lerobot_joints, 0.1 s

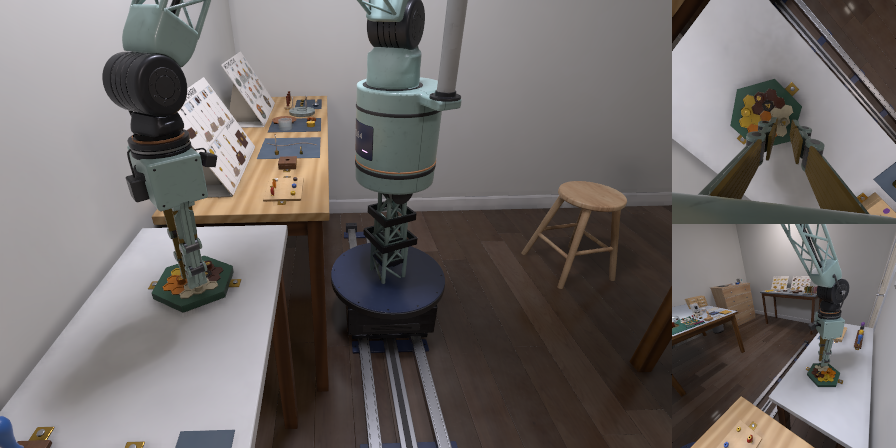R joints -34 56 88 0 35 20, 758 489 867, 1 1 -100, -24 97 0, 27. Torso joints 202. Base. Camera 745 1137 1316, -35 -78 -51, -91 41 -1
{"j1.pos": -33.8, "j2.pos": 55.7, "j3.pos": 88.4, "j4.pos": 0.2, "j5.pos": 35.4, "j6.pos": 19.8, "grip.pos": 15, "t1.pos": 201.7, "forward.pos": 0.0, "left.pos": 0.0, "turn_left.pos": 0.0}

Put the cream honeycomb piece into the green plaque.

{"j1.pos": -33.7, "j2.pos": 53.2, "j3.pos": 87.0, "j4.pos": 0.2, "j5.pos": 39.8, "j6.pos": 19.6, "grip.pos": 36, "t1.pos": 201.7, "forward.pos": 0.0, "left.pos": -0.1, "turn_left.pos": 0.0}
